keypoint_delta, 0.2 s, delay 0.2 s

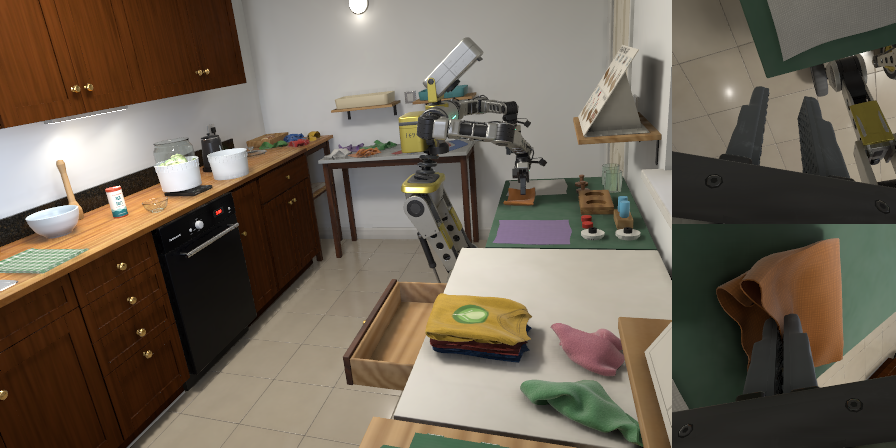R 729 666 2133, -23 76 -61, -28 -65 -71, 2. L 783 549 2453, -1 100 0, -78 0 -63, 24. Base. Camera 1501, -4 31 95, 99 14 0

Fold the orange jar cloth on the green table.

R504508506495489488498493495
